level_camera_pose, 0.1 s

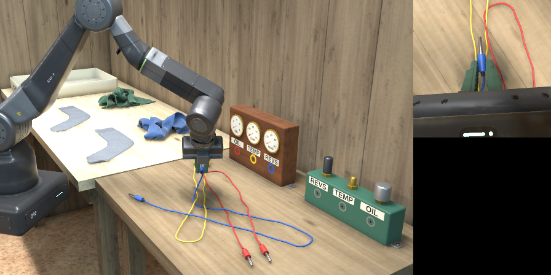R -13 538 1243, -3 87 50, 100 0 5, 12. Base. Camera 1474, 0 34 94, 100 0 0
R497634561497587550600500505012 B500500500

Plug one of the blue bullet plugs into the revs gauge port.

R504634562506587550599500489000
